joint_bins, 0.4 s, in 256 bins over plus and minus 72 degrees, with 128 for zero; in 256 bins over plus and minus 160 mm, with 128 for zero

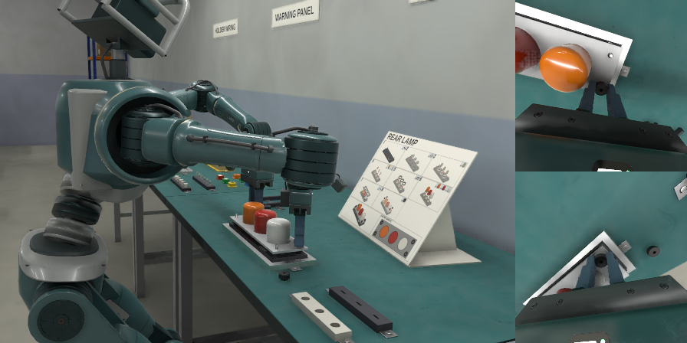R joints 87 49 -93 118 -95 86 -83, 394 -179 54, 0 0 -100, -48 -88 0, 21. L joints 101 30 -109 112 -86 73 82, 393 85 54, 0 0 -100, -4 100 0, 21. Torso joints 305. Base. Camera -113 -1164 419, 37 91 -19, 93 -37 2

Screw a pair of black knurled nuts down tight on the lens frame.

130 128 126 128 129 127 220 31 127 128 130 128 127 130 37 31 126 128 128 128
